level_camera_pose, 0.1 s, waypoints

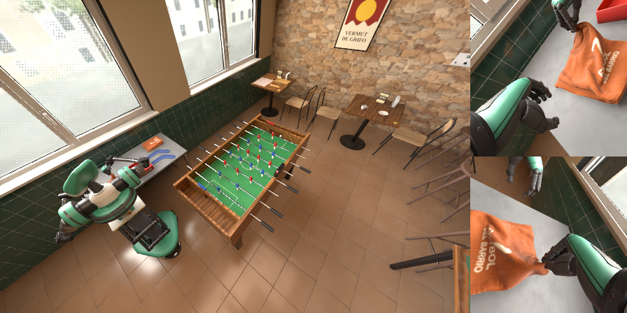R -1433 1308 993, -10 99 3, -92 -8 -38, 0, tips 11 46 124, 23 54 127, 4 51 127, -12 47 122, -27 49 109. L -1532 1317 745, 0 100 1, 38 1 -93, 46, tips 15 -16 124, 21 -78 125, 4 -78 125, -13 -78 122, -27 -80 109. Base. Camera 1436, -4 74 67, 100 6 0
R142827498490599503408492462000t500500500i500500500m500500500r500500500l500500500 L117829436500600501538501407046t500500500i500500500m500500500r500500500l500500500 B500500500

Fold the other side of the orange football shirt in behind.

R146822497490599503406492467000t506520492i497484494m501492496 L115829440500600501537501407046 B501500500
